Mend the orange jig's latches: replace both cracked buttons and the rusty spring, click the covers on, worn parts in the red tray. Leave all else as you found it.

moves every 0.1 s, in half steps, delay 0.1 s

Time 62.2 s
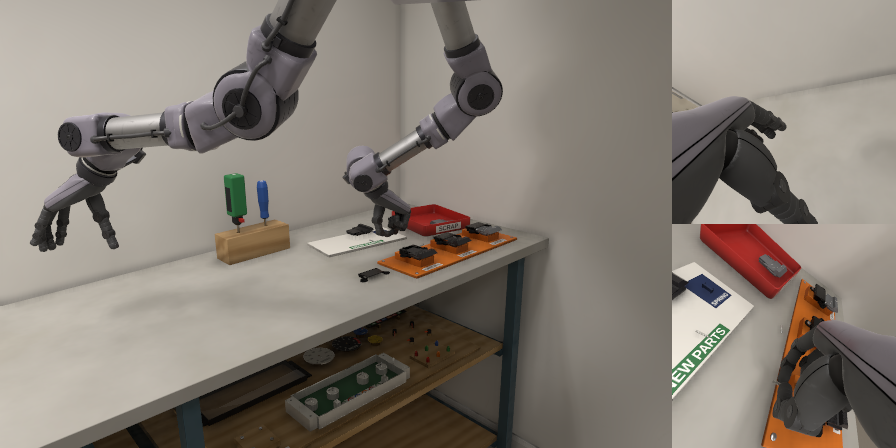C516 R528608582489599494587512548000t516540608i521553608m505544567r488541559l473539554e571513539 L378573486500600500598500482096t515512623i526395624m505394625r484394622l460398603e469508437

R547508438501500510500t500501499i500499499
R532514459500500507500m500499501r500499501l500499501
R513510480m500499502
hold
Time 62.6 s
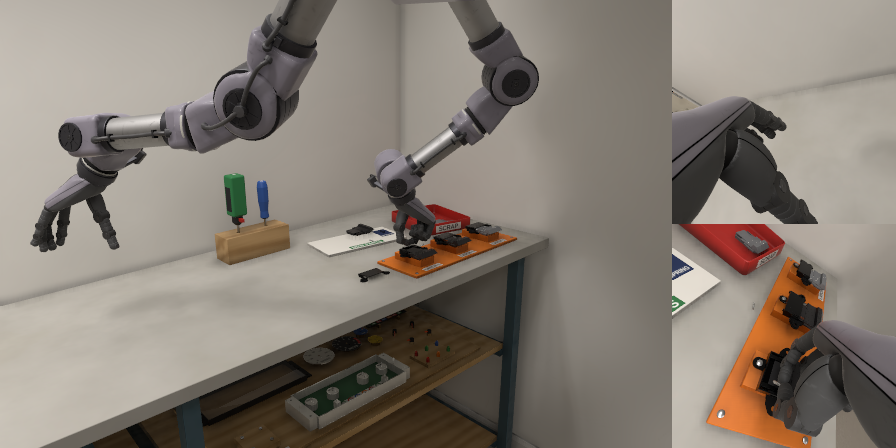C516 R537610569481598495585519548000t516540608i521553608m505545565r488542559l472539553e582508529 L378573486500600500598500482096t515512623i526395624m505394625r484394622l460398603e469508437

R500500500r500500501l500500501
Ri500498500m500500501
hold
R501508498
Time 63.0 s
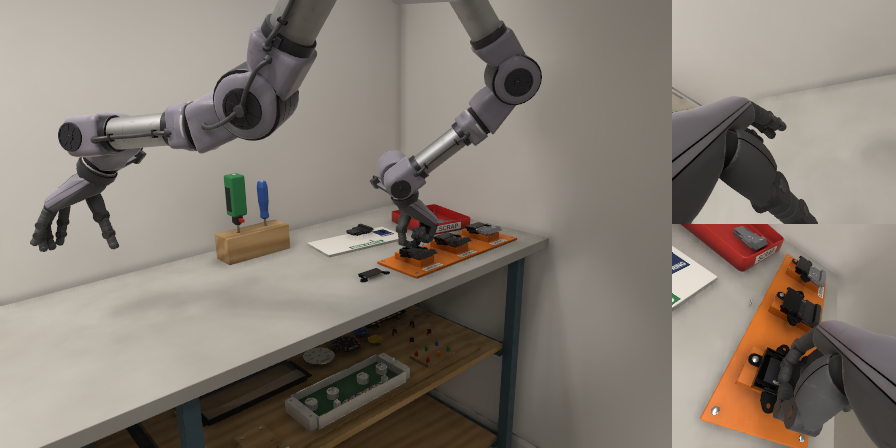C516 R538610568480598495585519549000t516540607i521553608m505544567r488541560l473539554e583508528 L378573486500600500598500482096t515512623i526395624m505394625r484394622l460398603e469508437

R499514497
R499514497t501502500
R501508498
R503506499
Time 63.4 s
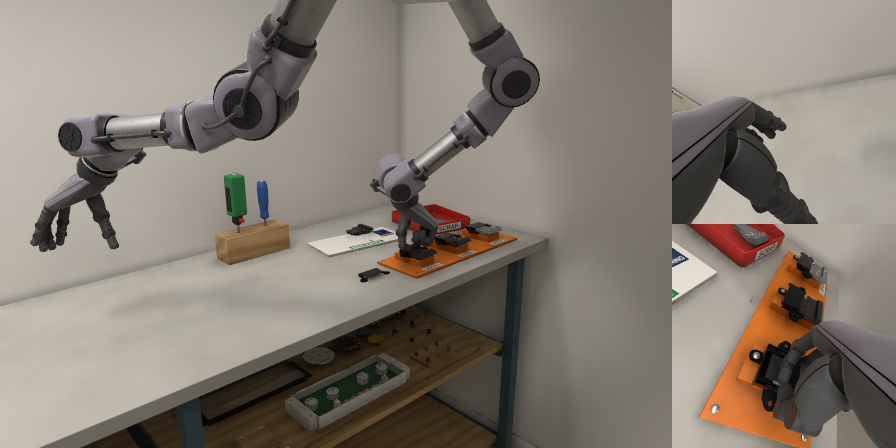C516 R538612568480598495585519548000t516540608i521553609m505544568r488541560l473539555e581509527 L378573486500600500598500482096t515512623i526395624m505394625r484394622l460398603e469508437

hold
R501502498
R502502497
hold
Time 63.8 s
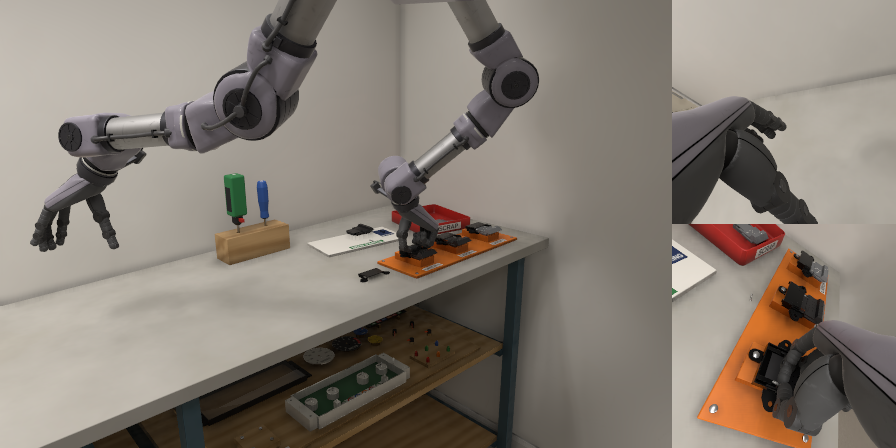C516 R538613568480598495585519549000t516540608i521553609m505544568r488541560l473539555e581509527 L378573486500600500598500482096t515512623i526395624m505394625r484394622l460398603e469508437

hold
R501504498t500503499i500498499
Ri500497498
Rm500500499r500500499l500500499
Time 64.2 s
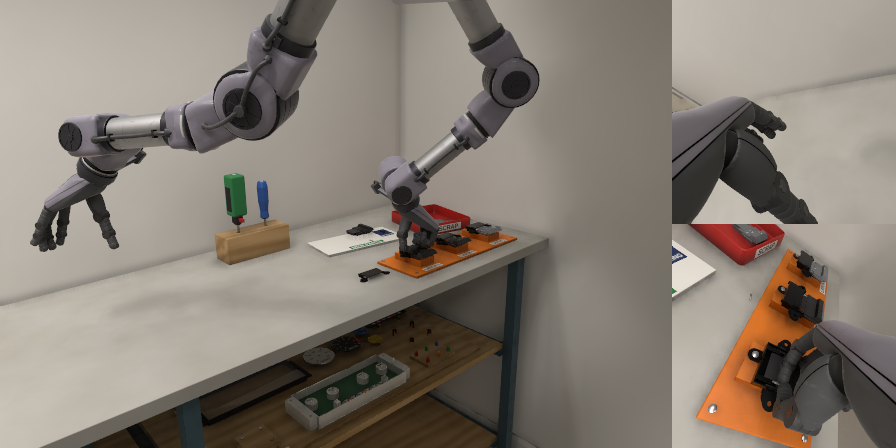C516 R539613568480598495585519549000t516540608i521553609m505544568r488541560l473539555e581509527 L378573487500600500598500482096t515512623i526395624m505394625r484394622l460398603e469508437

Rt501504498i500496498m500500498
Rt501503499i500497499
Rt500501499i500499499m500501500
Rt500499500i500501500m500500502r500500501l500500501
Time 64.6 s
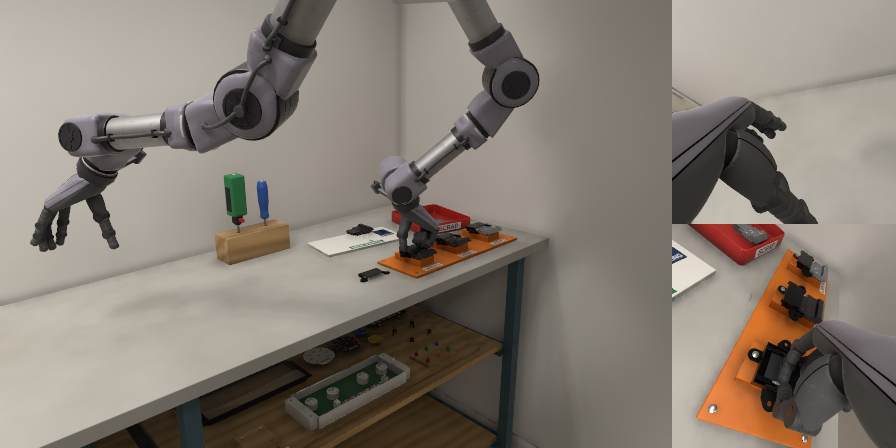C516 R539613568480598495585519549000t516540608i521552609m505544566r488541559l473539554e581509527 L378573487500600500598500482096t515512623i526395624m505394625r484394622l460398603e469508437

hold
Rt500499500i500502500
Rt500498500
Rt500496501i501505501
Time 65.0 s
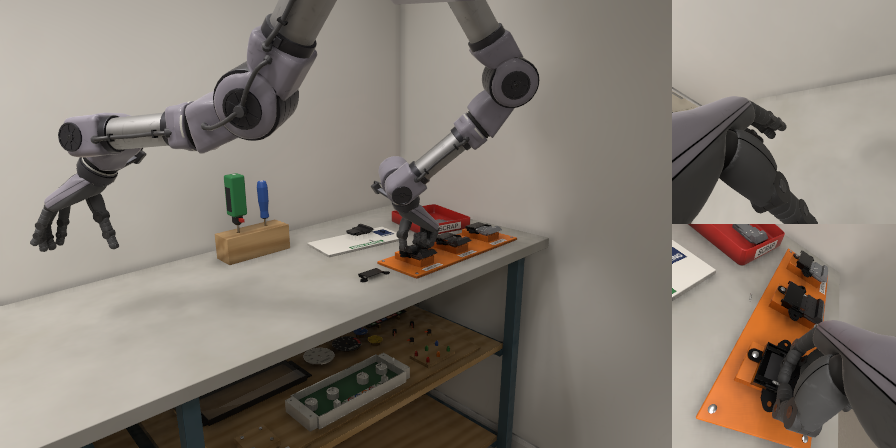C516 R539613568481598495585519549000t516539608i521552608m505544568r488541560l473539555e581509527 L378573486500600500598500482096t515512623i526395624m505394625r484394622l460398603e469508437

Rt500495501i501506501
hold
R501502498t500496501i501505502
Ri500504502
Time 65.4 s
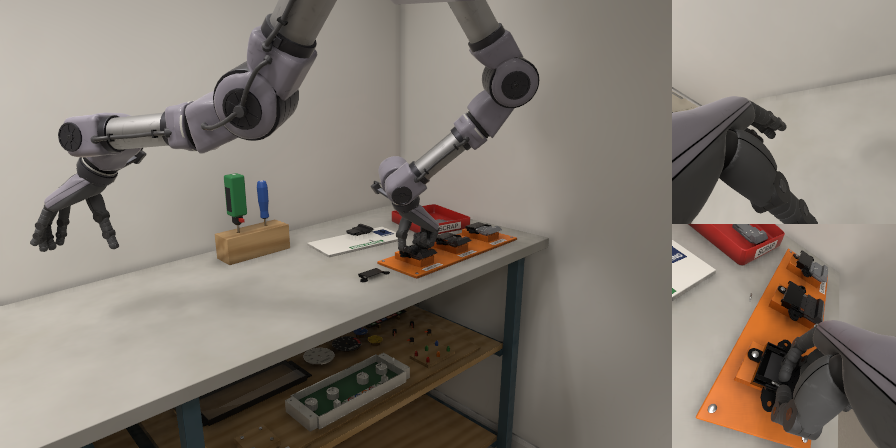C516 R539613568481598496585519549000t516536608i522556608m505544568r488541560l473539555e581509527 L378573486500600500598500482096t515512623i526395624m505394625r484394622l460398603e469508437

Ri500504502
Rt499499501
Rt499502500i500503502
R501502498
R501498498t500502499
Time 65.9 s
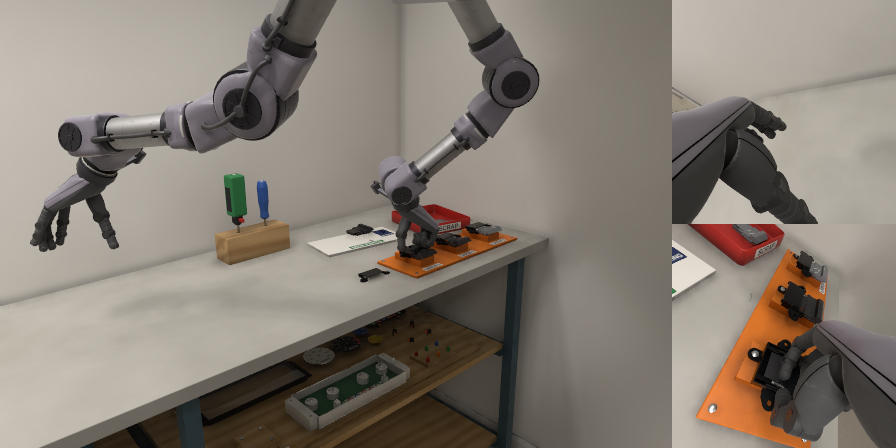C516 R539613567481598496585519549001t515534609i522557609m505544568r488541560l473539555e581509527 L378573486500600500598500482096t515512623i526395624m505394625r484394622l460398603e469508437

R502494501498500499500
R497484512
R487474527499500497500i500499500m500500502r500499502l500500501
R474478555500500493500m500500504r500499504l500499503
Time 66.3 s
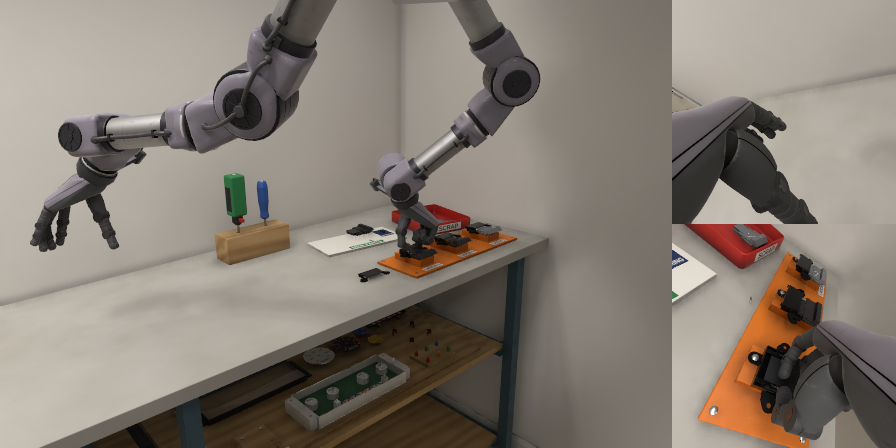C516 R538611569481598495585519549001t515535608i522560610m505544568r488541560l473539555e582509528 L378573486500600500598500482096t515512623i526395624m505394625r484394622l460398603e469508437

R462490578498500489500m500500504r500499504l500499504
R453496591498500484500m500500504r500500504
R455498592498502482500t500499501r500500502
R456500590498502482500l500500501
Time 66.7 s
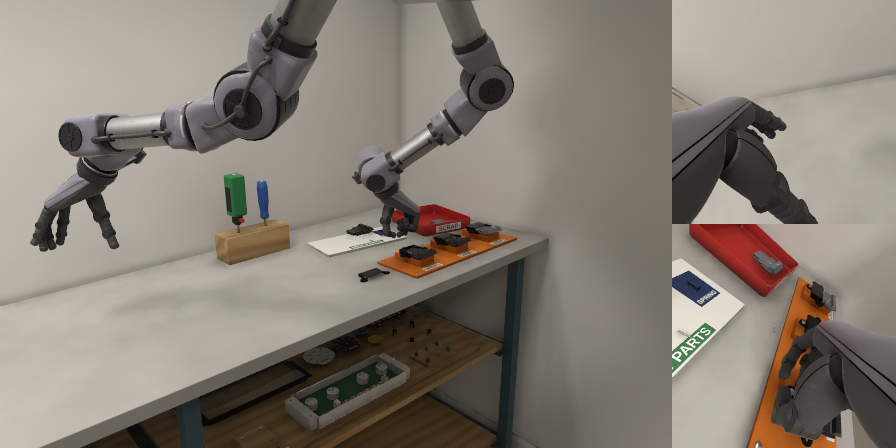C516 R530609586491599494587511548001t516535608i522559610m505544573r489540565l473538559e573511540 L378573487500600500598500482096t515512623i526395624m505394625r484394622l460398603e469508437

R455500595499500480500r500500501
R456506590498500482500
R459518581497500486500
R472530558501500491500
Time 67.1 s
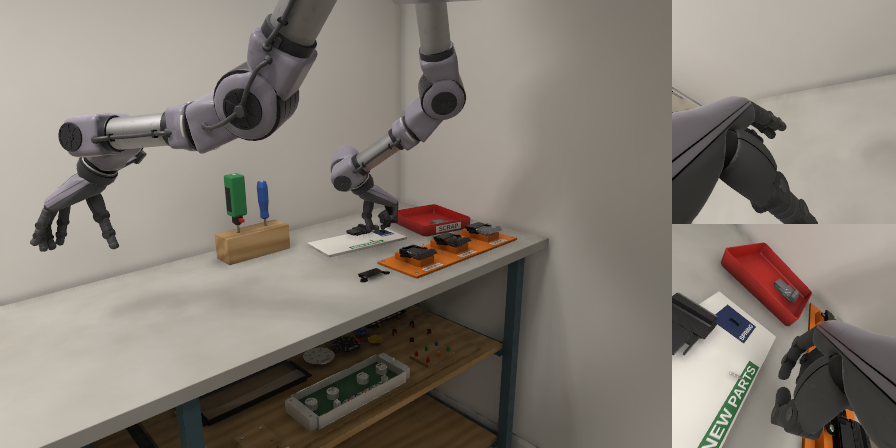C516 R521610605504600491588501547001t515535609i522559610m505544574r489540566l473538559e552516551 L378573486500600500598500482096t515512623i526395624m505394625r484394622l460398603e470508437

R486536525
R498528503501500498500
R500512500
hold
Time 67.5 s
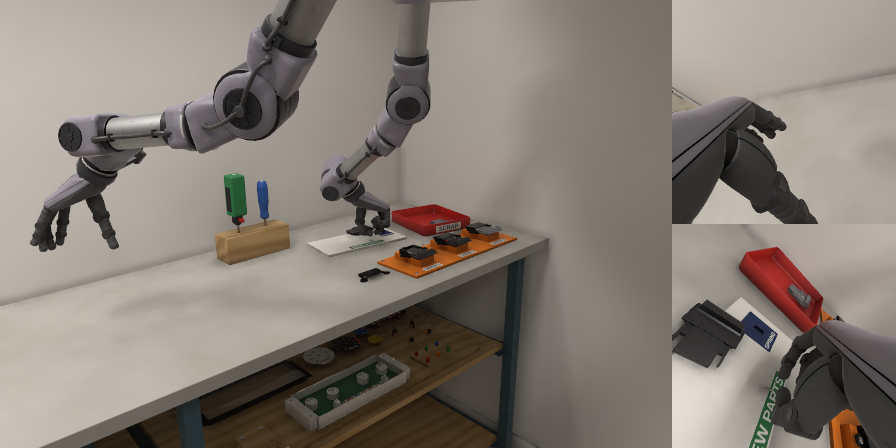C516 R519615611507599491588498547001t515535609i522559610m505544574r489540566l473538559e535518553 L378573486500600500598500482096t515512623i526395624m505394625r484394622l460398603e469508437

hold
hold
hold
R498514503500496500500
R497526505500494500500
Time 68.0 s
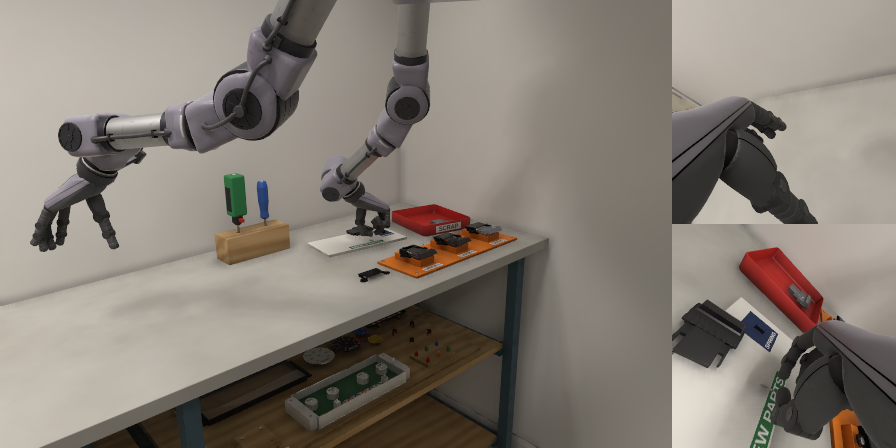C516 R519616611507599492588498548001t515535609i522559610m505544574r489540566l473538559e534518552 L378573486500600500598500482096t515512623i526395624m505394625r484394622l460398603e469508437

R495524504
R499514502
R500508500
R499506497
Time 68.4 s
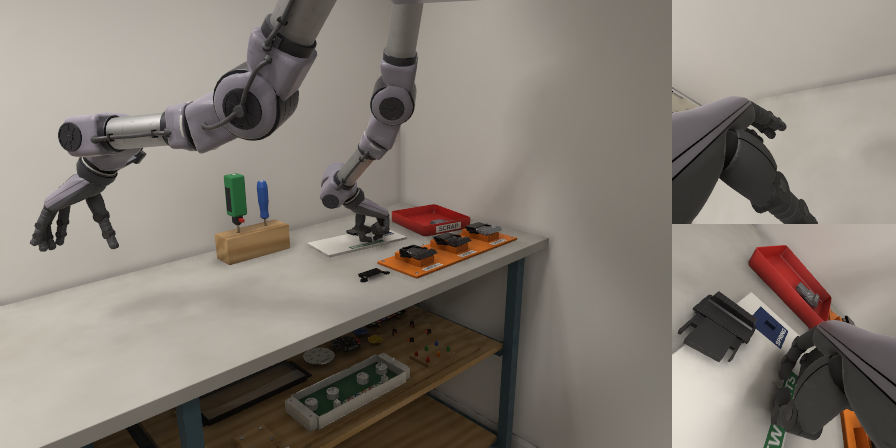C516 R518620612507599492587498550001t515534608i522558610m505544574r489540566l473538559e527518552 L378573486500600500598500482096t515512623i526395624m505394625r484394622l460398603e469508437

hold
hold
Rt500501500i500499500
Rt500504500i499495500
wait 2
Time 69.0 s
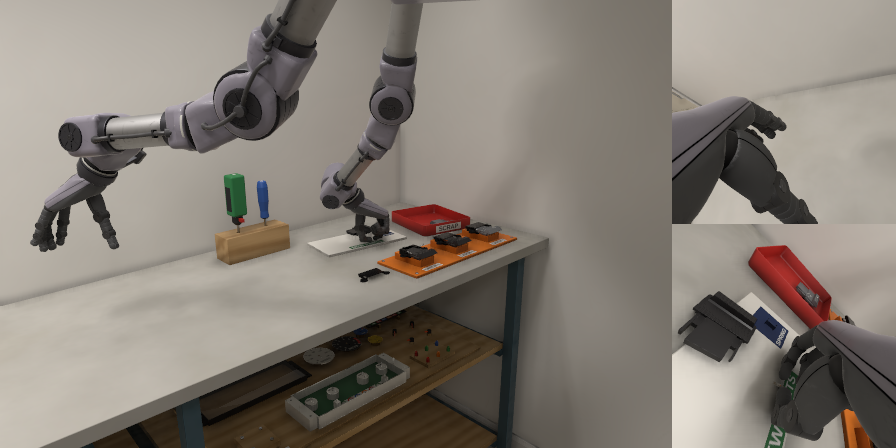C516 R518620612507599492587498549001t515535608i522557609m505544574r489540566l473538559e526518552 L378573487500600500598500482096t515512623i526395624m505394625r484394622l460398603e469508437

Rt500503500i499496500
Rt500503500i499496500
hold
Rt500503500
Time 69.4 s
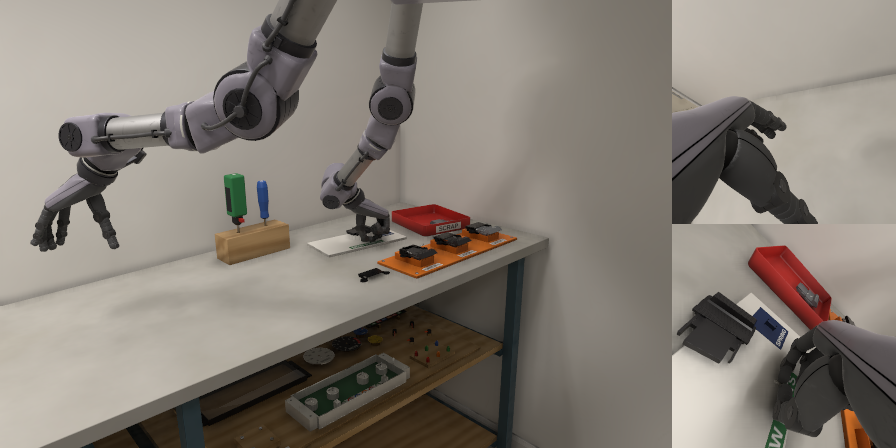C516 R518620612507599492587498549000t515539608i521553609m505544574r489540566l473538559e526518552 L378573487500600500598500482096t515512623i526395624m505394625r484394622l460398603e469508437

Rt501500500i500499500
Rt501502498i500497498m500500498r500500498l500500499
Rt501503498m500500497r500500497l500500497
R498502496i500496498m500500497
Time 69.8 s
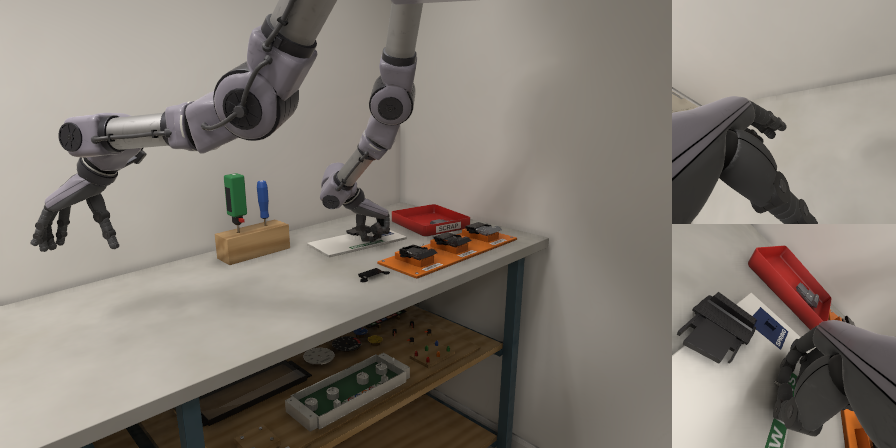C516 R518620612507599492587498549000t515539608i521552609m505544574r489540566l473538559e526518552 L378573487500600500598500482096t515512623i526395624m505394625r484394622l460398603e469508437

R498498496m500500497r500500497
R499492497m500500497r500500497l500500498
R501484498
R503470499m500500497r500500497l500500498
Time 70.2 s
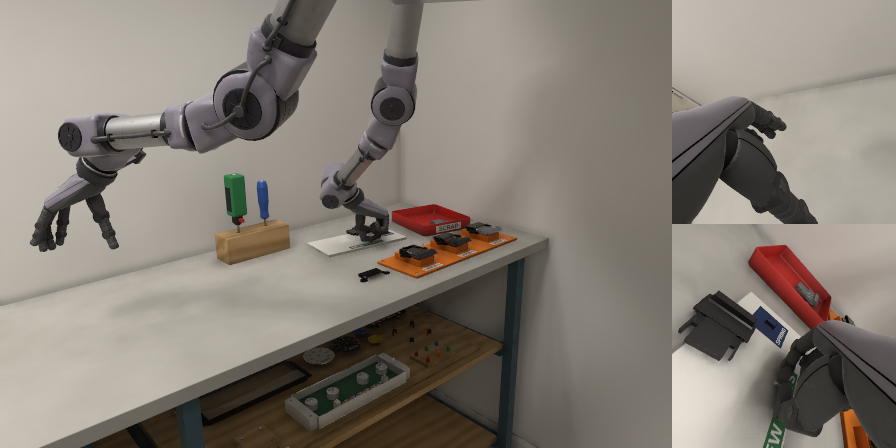C516 R518620612507599492587498550000t515539608i521552609m505544569r489540562l473538556e528518552 L378573486500600500598500482096t515512623i526395624m505394625r484394622l460398603e469508437

R507458493502500501500
R524454470504500500500m500500497r500501497l500501498
R543460442510502499500
R555478423514504500500
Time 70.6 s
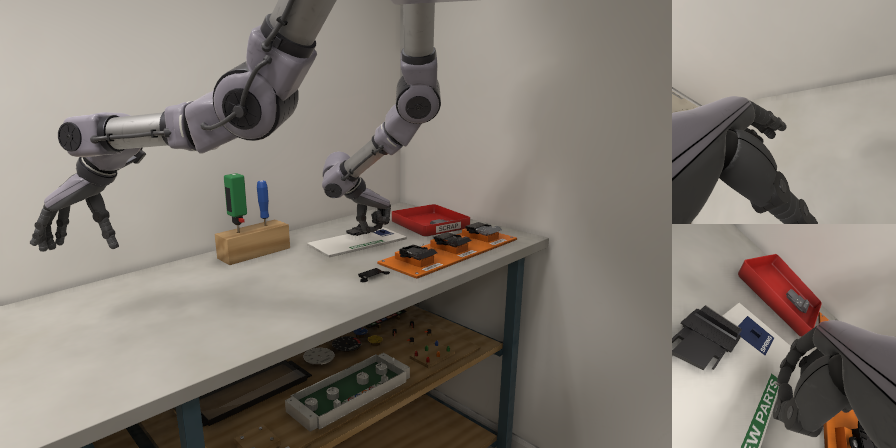C516 R520611609507600494587497550000t515539608i521552609m505544566r488541559l473538554e543517552 L378573487500600500598500482096t515512623i526395624m505394625r484394622l460398603e469508437

R559494417517504499500
R560500415517504499500
R560502415517504499500m500501499r500501500l500501499
R559502417517502499500
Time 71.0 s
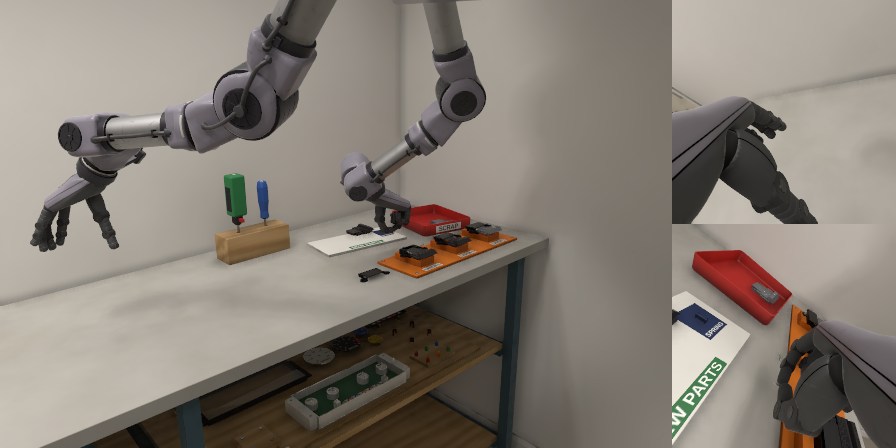C516 R532608593507600506588491546000t515539608i521552609m505544565r488541558l473539553e562516541 L378573486500600500598500482096t515512623i526395624m505394625r484394622l460398603e469508437

R553504422516502498500
R543510437510502499500
R529514459506502499500
R514510483503500499500
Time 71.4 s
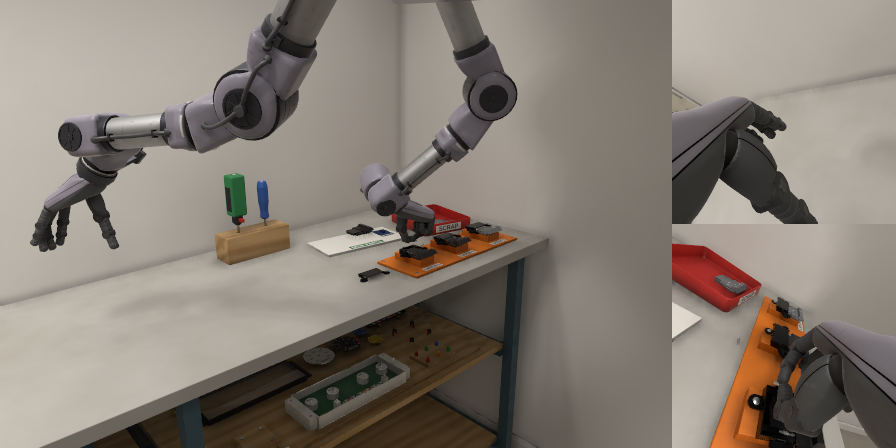C516 R544609576508598516589485544000t515539608i521552609m505545564r488542558l472540552e572515526 L378573486500600500598500482096t515512623i526395624m505394625r484394622l460398603e469508437

R504504493
hold
hold
R501506503
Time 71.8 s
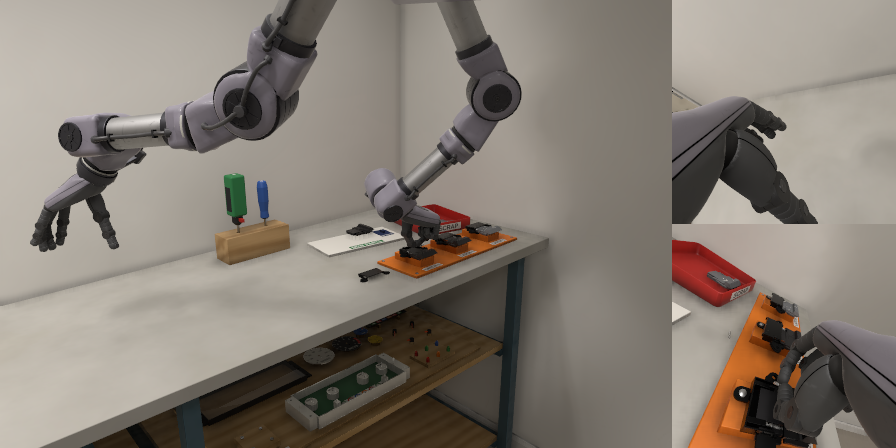C516 R546611574508598518589485543000t515539608i521552609m505545564r488542558l472540552e572515524 L378573486500600500598500482096t515512623i526395624m505394625r484394622l460398603e469508437

R501512503500502500500
R501512503
R500508500
R501506498
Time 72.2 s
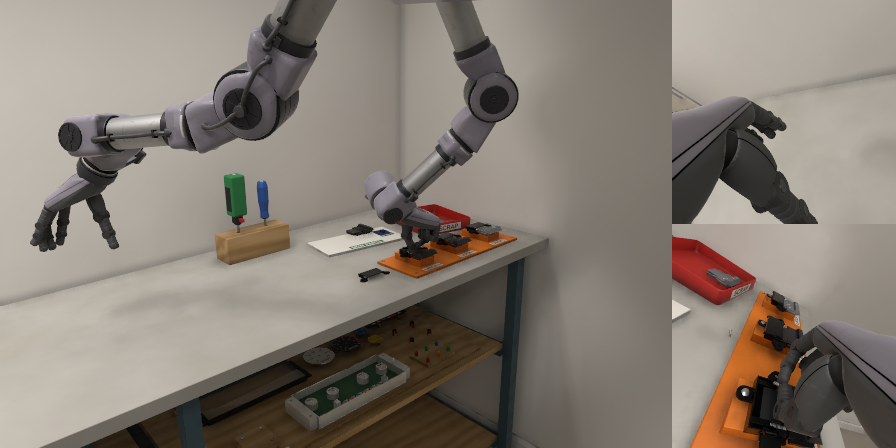C516 R546612575508598518589485543000t515539608i521552609m505545564r488542558l472540552e571516524 L378573486500600500598500482096t515512623i526395624m505394625r484394622l460398603e469508437

hold
R501500498
R502502497
hold
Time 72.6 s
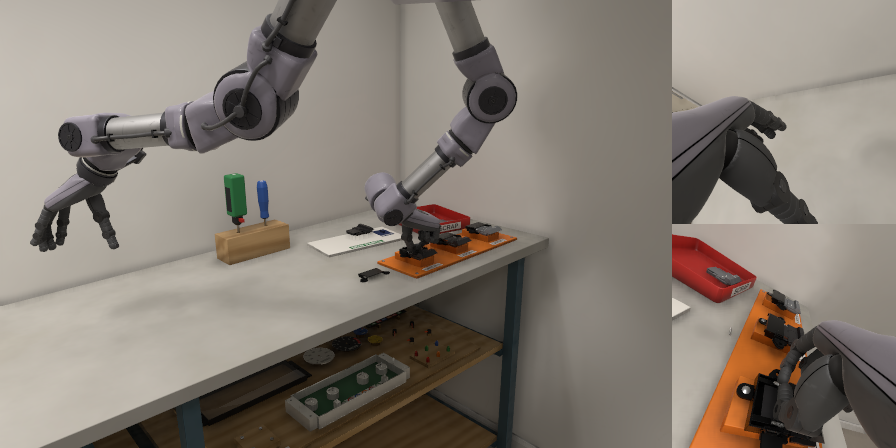C516 R546613574508598518589485543000t515539608i521552609m505545564r488542558l472540552e571516524 L378573486500600500598500482096t515512623i526395624m505394625r484394622l460398603e469508437

R501502498i500497499
hold
Rm500500501l500500501
hold
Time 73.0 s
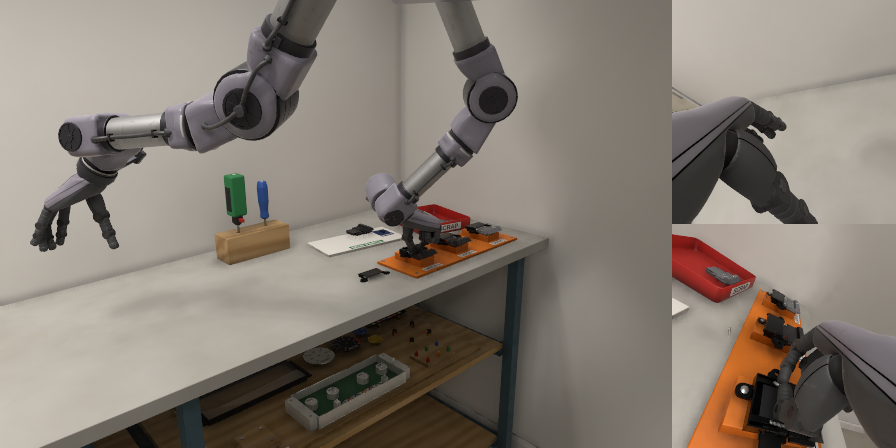C516 R546613574508598518589485543000t515539608i521552609m505545564r488542558l472540552e571516524 L378573487500600500598500482096t515512623i526395624m505394625r484394622l460398603e469508437

Ri500497498
Rt501503499i500498499
Rt500501500i500499500
Rt500499500i500501500
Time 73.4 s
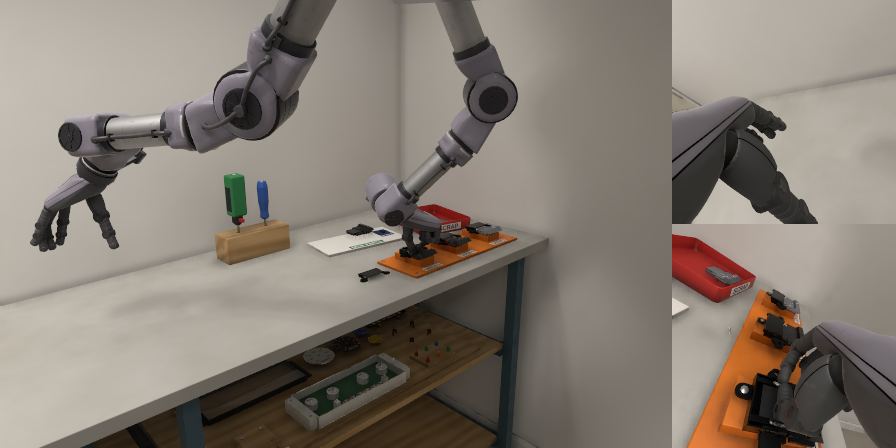C516 R546613574508598518589485543000t515539608i521552609m505545565r488542558l472540553e571516524 L378573486500600500598500482096t515512623i526395624m505394625r484394622l460398603e469508437

hold
Rt500498500i500502500
hold
Rt500497500i500503501
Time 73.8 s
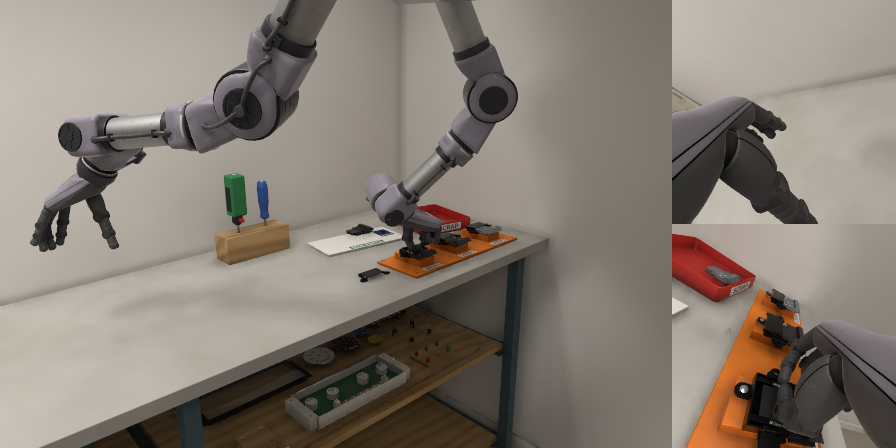C516 R546613574508598518589485543000t515539608i521552608m505545565r488542558l472540553e571516523 L378573486500600500598500482096t515512623i526395624m505394625r484394622l460398603e469508437

Rt500497500i500503501
Rt500496501i500503501
Ri500503501
hold
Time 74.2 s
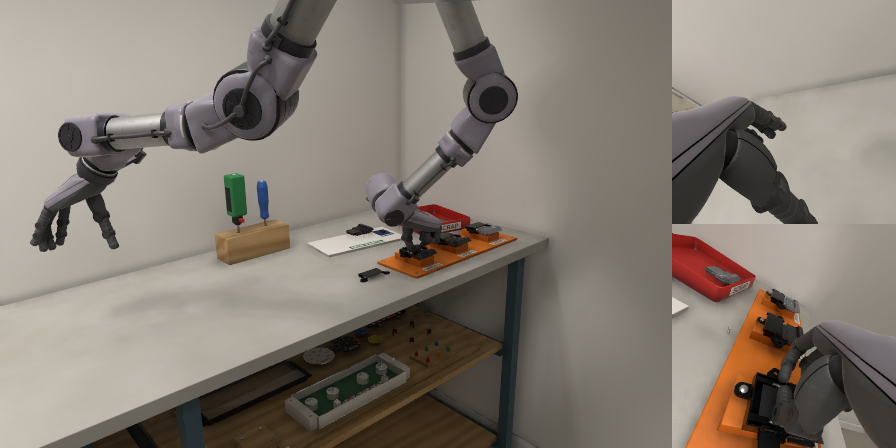C516 R546613574508598518589485543000t515536607i522555609m505545565r488542558l472540553e571516523 L378573486500600500598500482096t515512623i526395624m505394625r484394622l460398603e469508437

hold
R500500500
R500496500
R500490500
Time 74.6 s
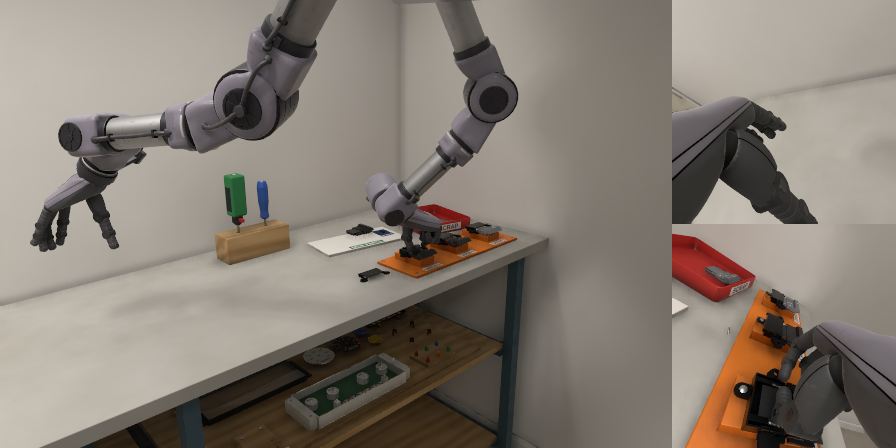C516 R546613574508598518589485543001t515535608i522557609m505545565r488542558l472540553e571516523 L378573486500600500598500482096t515512623i526395624m505394625r484394622l460398603e469508437

R499478502499498502500t500501500m500499501r500499502l500499501
R498466499496498502500t500502500m500499505r500499505l500499503
R498466496487496506500m500500506r500499505l500499504
R494470494480492509500m500500506r500499505l500499504
